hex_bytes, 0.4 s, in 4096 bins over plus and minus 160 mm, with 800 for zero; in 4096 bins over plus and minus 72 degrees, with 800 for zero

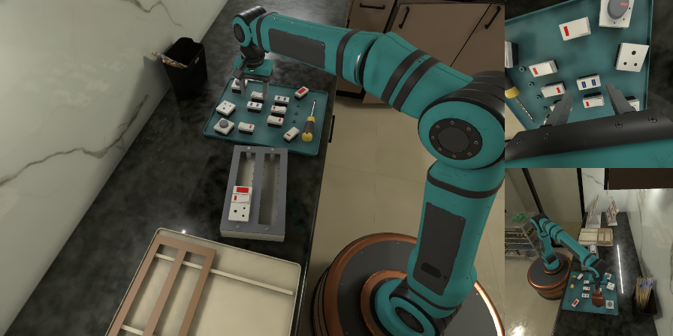R -11 611 722, 0 100 0, -97 0 26, 62. Base. Camera 692, -2 82 57, 100 3 0

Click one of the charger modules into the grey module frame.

8048038F6800800800701800800800
